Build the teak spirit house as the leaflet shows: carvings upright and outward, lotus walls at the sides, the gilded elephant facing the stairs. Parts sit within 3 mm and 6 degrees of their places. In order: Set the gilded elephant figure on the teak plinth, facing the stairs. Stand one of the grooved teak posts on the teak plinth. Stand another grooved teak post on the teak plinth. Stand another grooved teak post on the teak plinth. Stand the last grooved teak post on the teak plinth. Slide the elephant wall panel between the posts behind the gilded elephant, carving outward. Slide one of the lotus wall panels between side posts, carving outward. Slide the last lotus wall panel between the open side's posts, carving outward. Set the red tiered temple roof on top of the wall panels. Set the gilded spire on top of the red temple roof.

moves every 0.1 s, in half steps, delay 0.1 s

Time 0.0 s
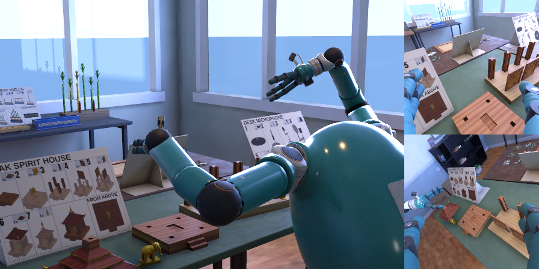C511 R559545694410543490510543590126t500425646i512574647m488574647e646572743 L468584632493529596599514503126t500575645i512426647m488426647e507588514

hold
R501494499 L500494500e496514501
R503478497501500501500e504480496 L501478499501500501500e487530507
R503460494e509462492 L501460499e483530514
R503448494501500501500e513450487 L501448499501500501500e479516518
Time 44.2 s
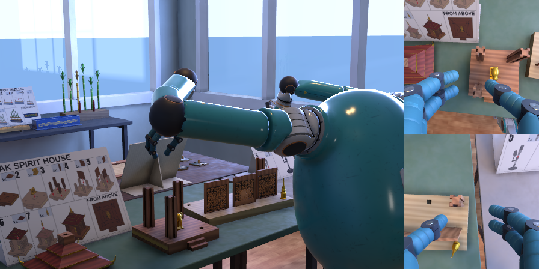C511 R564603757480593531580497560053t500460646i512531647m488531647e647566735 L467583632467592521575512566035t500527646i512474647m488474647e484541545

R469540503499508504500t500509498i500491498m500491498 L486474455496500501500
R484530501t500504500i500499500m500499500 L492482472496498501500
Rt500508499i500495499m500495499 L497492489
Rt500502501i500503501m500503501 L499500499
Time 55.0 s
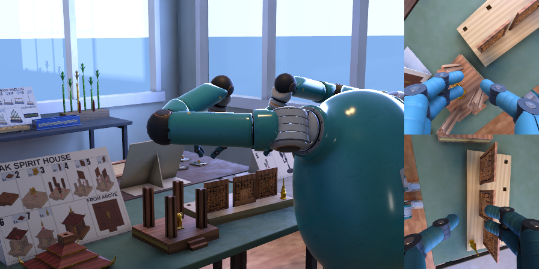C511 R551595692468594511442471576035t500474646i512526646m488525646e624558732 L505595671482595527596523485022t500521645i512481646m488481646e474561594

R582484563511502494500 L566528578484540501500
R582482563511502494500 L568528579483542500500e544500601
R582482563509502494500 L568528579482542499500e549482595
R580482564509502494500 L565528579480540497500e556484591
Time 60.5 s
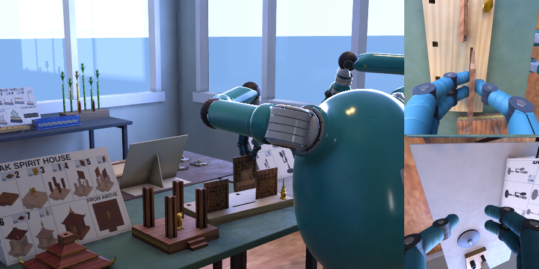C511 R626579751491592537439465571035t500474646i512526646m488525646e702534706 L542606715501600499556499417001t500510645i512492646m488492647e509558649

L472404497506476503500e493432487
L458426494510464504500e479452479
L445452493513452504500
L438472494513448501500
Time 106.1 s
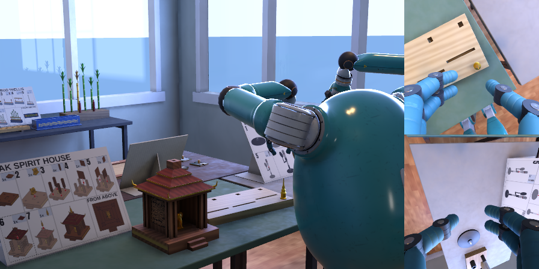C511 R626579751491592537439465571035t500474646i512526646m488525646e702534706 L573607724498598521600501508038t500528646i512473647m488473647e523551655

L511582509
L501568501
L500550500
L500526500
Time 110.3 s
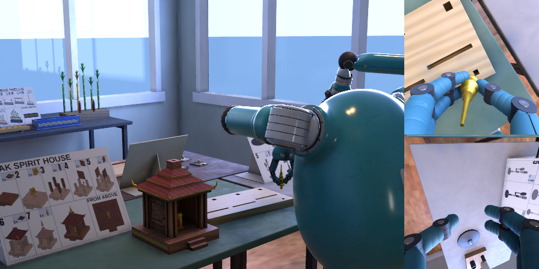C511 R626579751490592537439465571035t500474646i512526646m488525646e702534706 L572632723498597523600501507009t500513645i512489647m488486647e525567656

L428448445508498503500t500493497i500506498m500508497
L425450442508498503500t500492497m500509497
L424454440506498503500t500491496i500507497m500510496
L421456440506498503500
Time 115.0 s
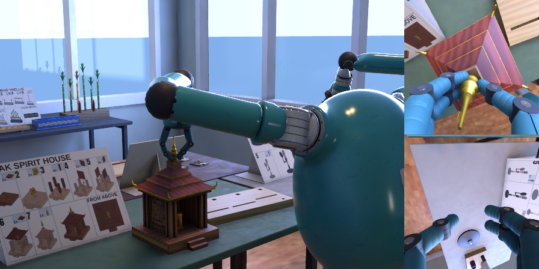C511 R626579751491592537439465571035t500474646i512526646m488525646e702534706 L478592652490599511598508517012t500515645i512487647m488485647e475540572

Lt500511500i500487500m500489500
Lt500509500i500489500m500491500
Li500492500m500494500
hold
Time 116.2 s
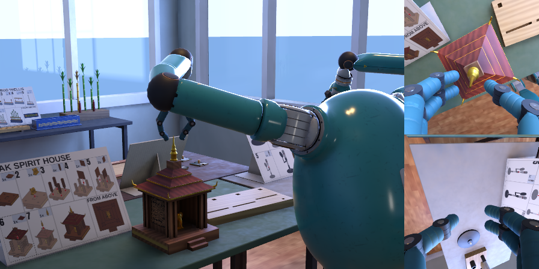C511 R626578751491592537439465571035t500474646i512526646m488525646e702534706 L478574651490599511598508517034t500526645i512475647m488475647e477535573

L518464485503500503500t500512500
L538478462507500507500
L554490444511500511500
L565496435513500513500
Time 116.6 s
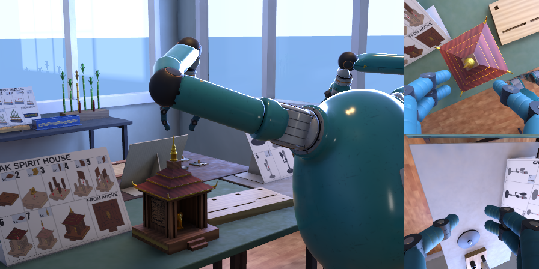C511 R626579751491592537439465571035t500474646i512526646m488525646e702534706 L484568646486598515598512517059t500539645i512463647m488463647e478532569

L567502437513500513500
L557508446511500511500
L541516459508500509500
L527526473
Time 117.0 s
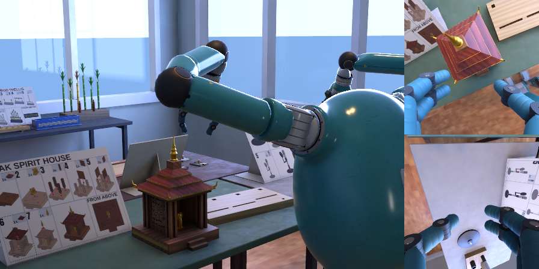C511 R626579751491592537439465571035t500474646i512526646m488525646e702534706 L497569633476594524596520519060t500539645i512462647m488462647e483531553

L514526486501500501500
L504514496
hold
hold
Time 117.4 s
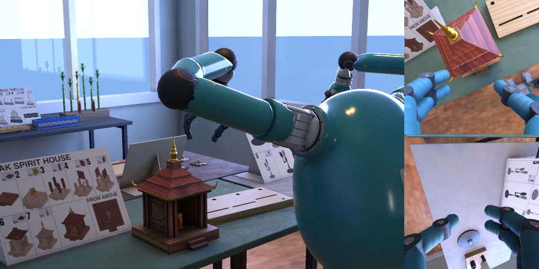C511 R626579751491592537439465571035t500474646i512526646m488525646e702534706 L499573631474593525596522520060t500539645i512462647m488462647e485531549

hold
hold
hold
hold
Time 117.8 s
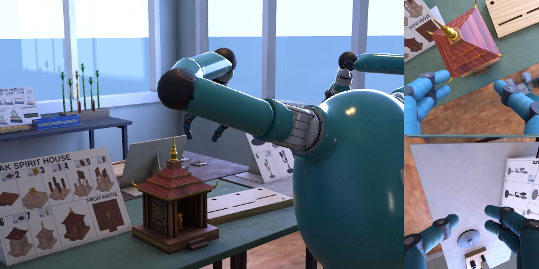C511 R626579751491592537439465571035t500474646i512526646m488525646e702534706 L499573631474593525596521519060t500539645i512462647m488462647e485531549

hold
hold
hold
hold
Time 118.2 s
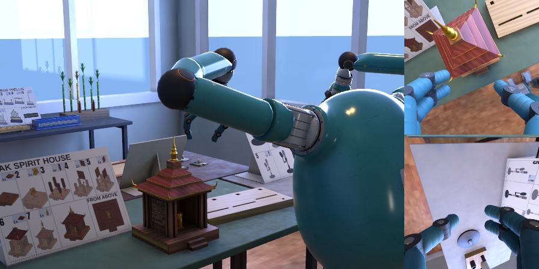C511 R626579751491592537439465571035t500474646i512526646m488525646e702534706 L499573631474593525596521519060t500539645i512462647m488462647e485531549

done
